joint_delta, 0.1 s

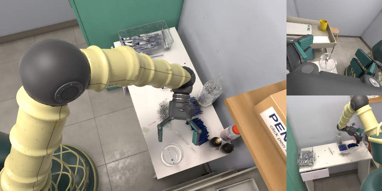R joints 147 9 -26 106 -40 -93 -33, 462 -586 970, -86 -35 -38, -37 93 -1, 112. Torso joints 437. Camera 281 -537 1719, 35 18 -92, 46 -89 0

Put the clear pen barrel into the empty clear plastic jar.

done
